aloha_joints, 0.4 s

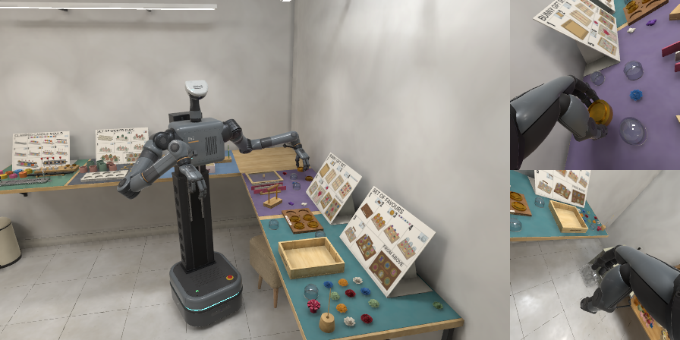R joints 18 48 -13 144 42 -101 40, 469 -189 262, -1 -1 -100, 98 20 -1, 63, tips 17 7 124, 27 86 125, 6 86 125, -13 40 66. L joints -37 37 65 90 79 -81 -52, 128 727 91, -1 1 -100, -100 -8 1, 49, tips 16 -14 124, 27 -80 125, 6 -78 125, -13 -42 56. Torso joints 696. Base. Camera 1742 -675 871, -79 50 -35, 54 84 -1
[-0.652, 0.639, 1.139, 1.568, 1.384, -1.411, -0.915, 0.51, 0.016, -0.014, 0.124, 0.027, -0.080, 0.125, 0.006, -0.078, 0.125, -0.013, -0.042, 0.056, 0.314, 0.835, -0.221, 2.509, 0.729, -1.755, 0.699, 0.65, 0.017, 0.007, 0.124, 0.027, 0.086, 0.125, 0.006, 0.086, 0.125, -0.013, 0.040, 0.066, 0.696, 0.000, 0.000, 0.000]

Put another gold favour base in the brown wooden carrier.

[-0.649, 0.544, 1.031, 1.874, 1.320, -1.403, -0.738, 0.35, 0.017, -0.028, 0.122, 0.026, -0.072, 0.124, 0.006, -0.072, 0.123, -0.013, -0.042, 0.056, 0.313, 0.834, -0.220, 2.509, 0.729, -1.754, 0.698, 0.65, 0.017, 0.007, 0.124, 0.027, 0.087, 0.125, 0.006, 0.086, 0.125, -0.013, 0.040, 0.066, 0.696, 0.000, 0.000, 0.000]
